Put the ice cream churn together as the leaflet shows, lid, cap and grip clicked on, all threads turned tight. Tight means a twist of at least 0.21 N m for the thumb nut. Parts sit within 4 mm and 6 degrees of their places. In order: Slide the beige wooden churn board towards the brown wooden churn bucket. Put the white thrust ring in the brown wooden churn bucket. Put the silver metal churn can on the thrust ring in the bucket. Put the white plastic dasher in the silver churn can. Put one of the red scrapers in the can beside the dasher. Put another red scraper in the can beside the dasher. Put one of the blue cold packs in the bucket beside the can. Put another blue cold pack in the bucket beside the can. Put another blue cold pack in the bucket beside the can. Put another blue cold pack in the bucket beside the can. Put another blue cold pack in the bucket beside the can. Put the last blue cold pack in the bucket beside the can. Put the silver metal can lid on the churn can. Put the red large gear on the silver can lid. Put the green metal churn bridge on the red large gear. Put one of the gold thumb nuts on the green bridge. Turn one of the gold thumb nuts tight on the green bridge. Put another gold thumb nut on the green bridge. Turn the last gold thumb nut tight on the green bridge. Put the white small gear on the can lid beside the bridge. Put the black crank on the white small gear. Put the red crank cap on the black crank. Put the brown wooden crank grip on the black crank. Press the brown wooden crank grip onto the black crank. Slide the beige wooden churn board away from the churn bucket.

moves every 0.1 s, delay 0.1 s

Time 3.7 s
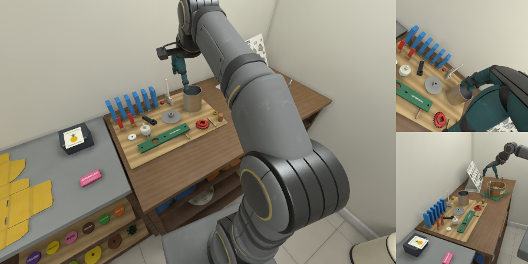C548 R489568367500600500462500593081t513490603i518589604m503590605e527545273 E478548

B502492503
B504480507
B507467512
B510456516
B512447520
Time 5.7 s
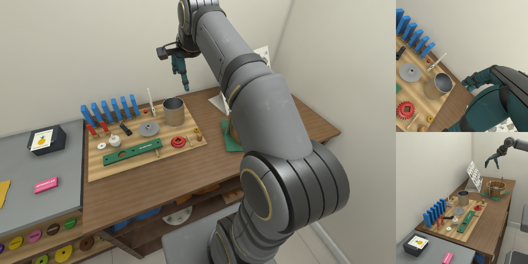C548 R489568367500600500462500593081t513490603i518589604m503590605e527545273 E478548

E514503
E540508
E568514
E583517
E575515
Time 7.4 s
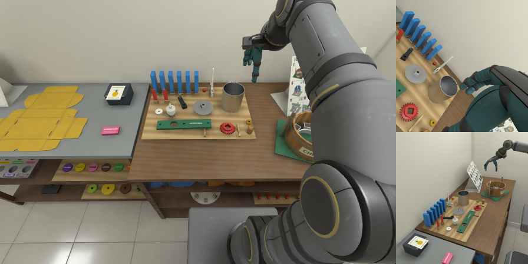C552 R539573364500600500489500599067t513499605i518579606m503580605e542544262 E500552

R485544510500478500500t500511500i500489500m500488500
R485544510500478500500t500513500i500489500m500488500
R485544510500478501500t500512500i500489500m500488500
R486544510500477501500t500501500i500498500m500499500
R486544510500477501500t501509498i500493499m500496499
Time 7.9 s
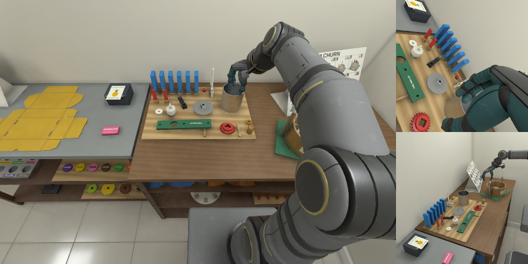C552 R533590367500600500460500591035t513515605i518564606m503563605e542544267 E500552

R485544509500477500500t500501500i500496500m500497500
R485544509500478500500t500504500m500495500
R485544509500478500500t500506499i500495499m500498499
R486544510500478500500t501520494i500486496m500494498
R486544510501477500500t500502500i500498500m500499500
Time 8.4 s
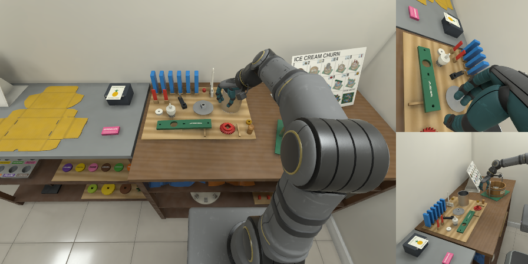C552 R525611372500600500429500570022t513523604i518556605m503558605e541546278 E500552

R486544510501477501500t499495501i500504501
R485544509500477501500t499490503i500508502m500502501
R485544509500478500500
R485543509500478500500
R485543509500478500500
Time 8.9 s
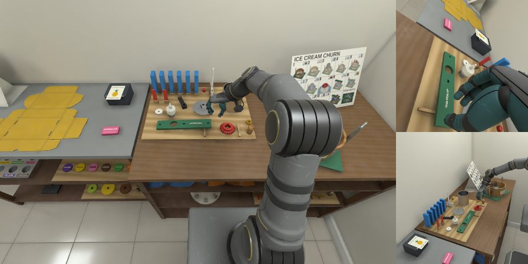C552 R519629375500600500411500545023t512522604i518557605m503557605e542552294 E500552

R485543509500478501500
R485544509500478500500
R486544509501478500500
R486543508501479500500
R491537506501485500500
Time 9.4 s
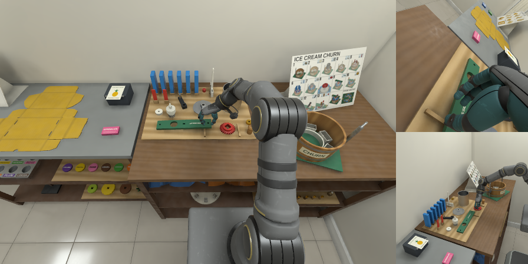C552 R513648379500600499401500513024t512521605i518558605m503557605e542565310 E500552

R495528503500492500500
R499515501
R500506500
hold
hold
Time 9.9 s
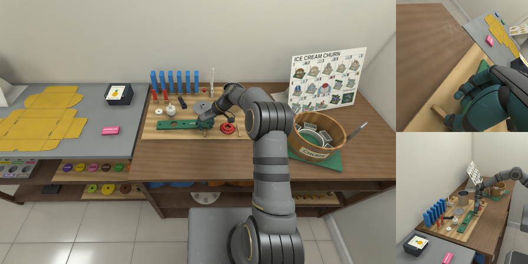C552 R510659381500600500400500499024t512521605i518558605m503557605e541574316 E500552

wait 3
R501499500
hold
hold
R500508501
R499516501500500501500
R499520501
R499518501
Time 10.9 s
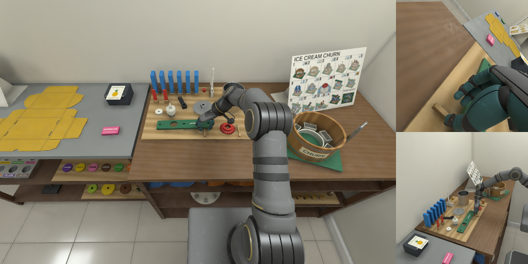C552 R510661381500600500400500499024t512521605i518558605m503557605e541575317 E500552

R500515501
R500514500
R501509500
hold
hold
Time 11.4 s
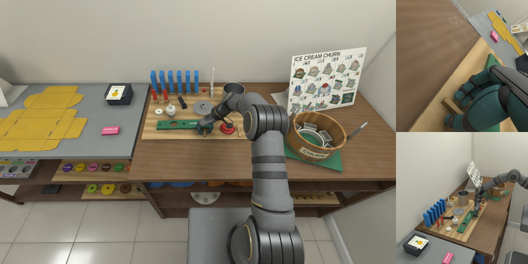C552 R510668381499600500400499499024t512521605i518558605m503557605e542579319 E500552

hold
Rt500506500i500495500m500496500
hold
Rt500506500i500494500m500496500
Rt500506500i500494500m500496500
Rt500506500i500494500m500496500
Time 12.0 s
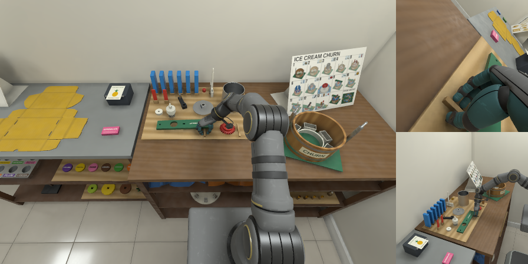C552 R510668381500600500400500499015t512525605i518553605m503554605e542579319 E500552

R500501500t500506500i500494500m500496501
Rt500507499i500494499m500495500
R500501500t500507499i500499499m500495500
Rt500502499m500494499
Rt502513495i499490497m500496498
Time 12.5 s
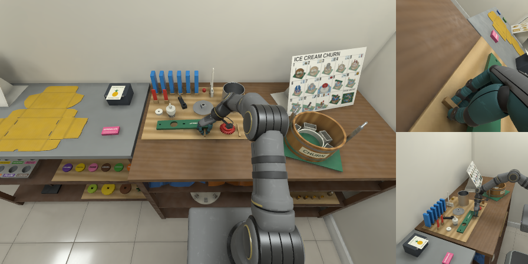C552 R510668381500600500400500499005t512530605i518548606m503548606e542579319 E500552

Rt503525489i498482493m500493496
Rt505533482i498477489m501490494
R501501499i496479489
R501501496
R501502494
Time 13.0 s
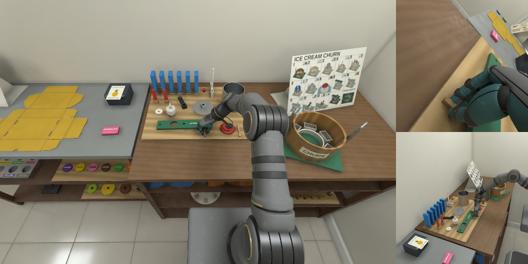C552 R510668381499600500400499499002t513532604i520546606m504547605e542579319 E500552

R501502491500499499500t505531483i497478489
R502502487
R502502482500499499500
R503502478e499487492
R504502476t510531483
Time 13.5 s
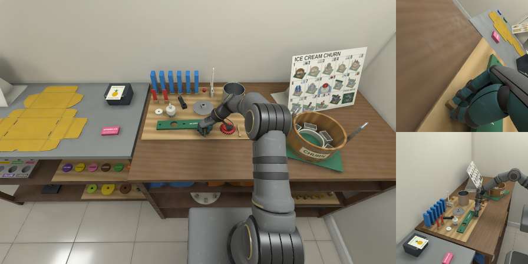C552 R510668378500600501400500499002t509532604i517546606m504547605e542576317 E500552

R505503476
R502502477t510527486i499493496m500485493
R504501481t506519489m500489495
R503501481t506519489
R504500482i499493495
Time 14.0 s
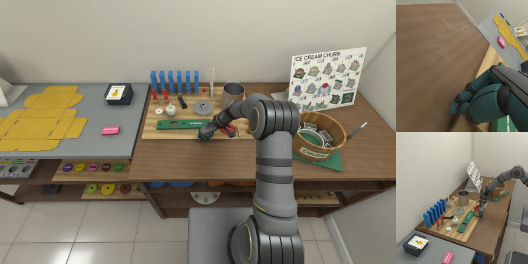C552 R511669371500600501400500499000t510543600i517533600m505547605e543571314 E500552

R504500482
R503499482
R503499482
R503499482t505513493i500497498m499491496
R503500482t503506498i501501502m499495498
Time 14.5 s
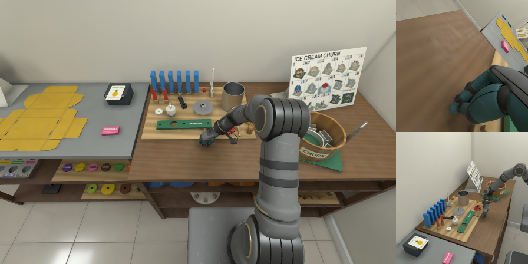C552 R512669362500600501400500499000t510543600i517533600m505547605e544566310 E500552

R503500482t502499501i502506504m499498499
R503500482t502494502i503508504m500499500
R503500485t502496502
Rt502497501i501504502
Ri501503502
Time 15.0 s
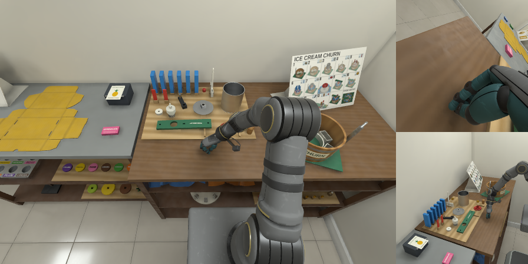C552 R513669354500600501400500499000t509540602i518538603m503548606e546562307 E500552

Rm500498499
hold
Ri501501500m500497499
R500497502t501497501i501502501m500498499
R500492505t501491502i501508502m500504500
R499485512t501484502i502515502m500509500
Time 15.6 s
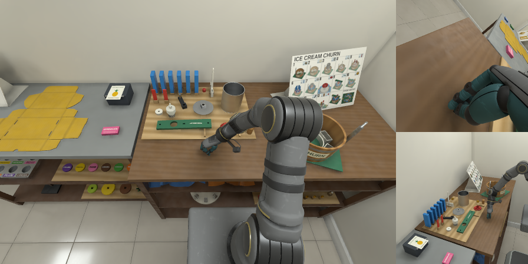C552 R513669353500600500400500499000t510540602i519539604m503547606e546562307 E500552

R498481520t501483501i501516501m500511500
R497482530i500513500
R496488537t501494500i499507500
R495494541t501498501i498503500
R494497542
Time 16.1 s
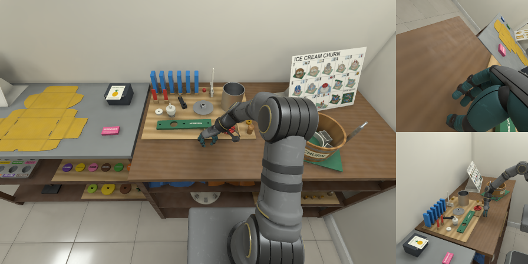C552 R512663363500600500400500499023t511522603i520557606m503558605e544563308 E500552

R495498542
R495500540500500501500
R496503533t501500500i499500499
R497509522
R499512511
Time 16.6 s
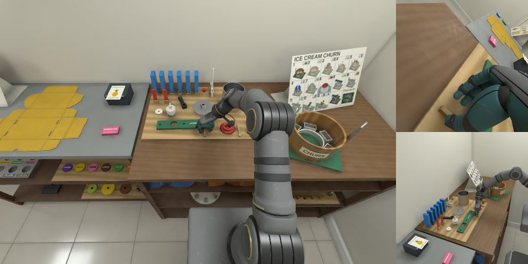C552 R510662380500600499400500498024t512521604i518558606m503558605e542575317 E500552

R500514504
R501512501
R501510500
R501506500
hold
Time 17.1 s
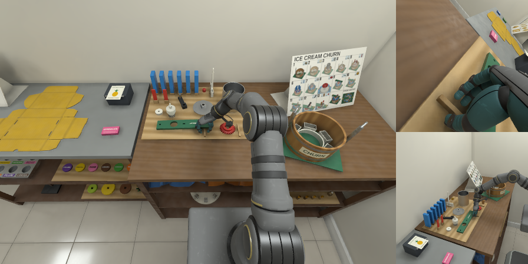C552 R509668383500600500400500498024t512521604i518558605m503558605e542580320 E500552

hold
hold
Rt500502500i500498500m500497500
Rt500504500i500496500m500495500
Rt500504500m500495500
Rt500504500i500496500m500495500
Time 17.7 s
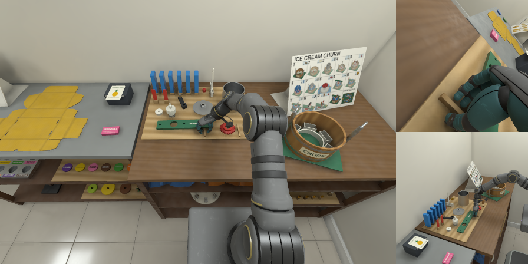C552 R509668383500600500400500498019t512524604i518555605m503555605e542581320 E500552

Rt500503500i500496500m500495500
Rt500503500i500496500m500495500
Rt500504500i500496500m500494500
Rt500504500i500496500m500494500
Rt500504500i500496500m500496500
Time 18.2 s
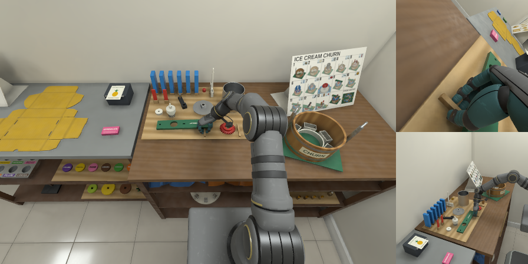C552 R509668383500600500400500498009t513528604i518550605m503548606e542581320 E500552

Rt500499500i500495500m500500499
Ri500495500
Rt501508498i500496499m501495498
Rt502522492i499488494m501490496
R501500500t504532484i498480489m501486494
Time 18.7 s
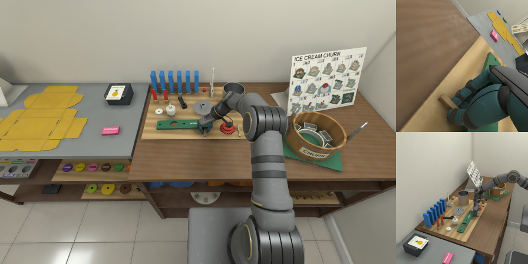C552 R509668383500600500400500498004t513530604i518546606m503546606e542581320 E500552

Rt505533481i498478487m501486492
hold
Rt505533481i498479488
hold
Rm502486493
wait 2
R501500498
R501500495e496495498
R502500493e497494497
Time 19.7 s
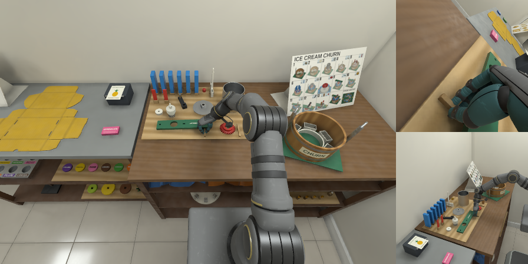C552 R509668383500600500400500498002t513531604i518545605m503545606e542580320 E500552

R502500492
R502500490
R502500489
R503500487
R503500488m501485492
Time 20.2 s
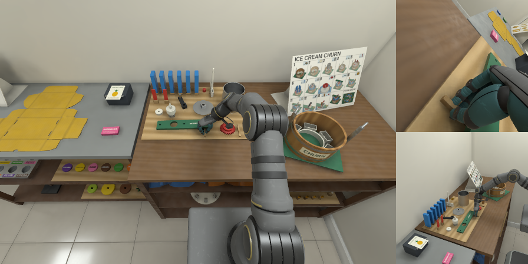C552 R510668381500600501400500499002t510531604i518545605m503546606e542578318 E500552

R502500490
hold
hold
R501500491
R502500488t509533482m500484491
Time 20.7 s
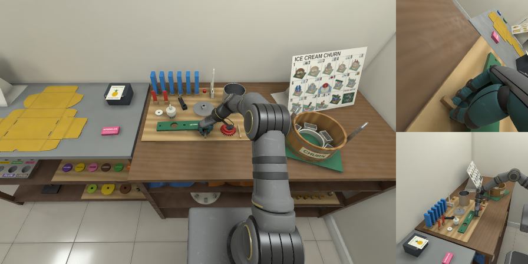C552 R510668379500600501400500499002t510531604i518545605m504546606e542577318 E500552

R503500483
R503500480
R503499478t510533481i498480489
R503499478
R503499478
